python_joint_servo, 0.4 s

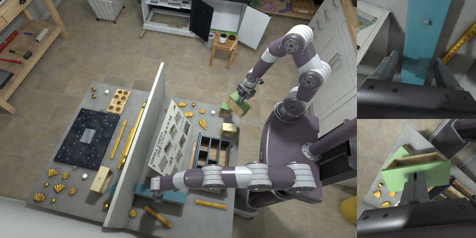R joints 25 8 34 128 2 10 -80, 278 -290 262, 1 0 -100, -79 61 -1, 5. L joints 16 86 0 47 0 47 -10, 581 341 97, 0 0 -100, -11 99 0, 74. Torso joints 920. Base. Camera 464 496 1255, 12 -48 -87, -96 -29 3
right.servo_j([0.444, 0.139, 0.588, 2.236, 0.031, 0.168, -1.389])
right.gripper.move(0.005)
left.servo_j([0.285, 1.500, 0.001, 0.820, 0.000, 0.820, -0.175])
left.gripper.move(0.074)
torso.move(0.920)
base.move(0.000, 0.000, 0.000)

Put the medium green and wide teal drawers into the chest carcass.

right.servo_j([0.444, 0.139, 0.588, 2.236, 0.031, 0.169, -1.389])
right.gripper.move(0.000)
left.servo_j([0.284, 1.503, 0.000, 0.818, 0.000, 0.820, -0.175])
left.gripper.move(0.040)
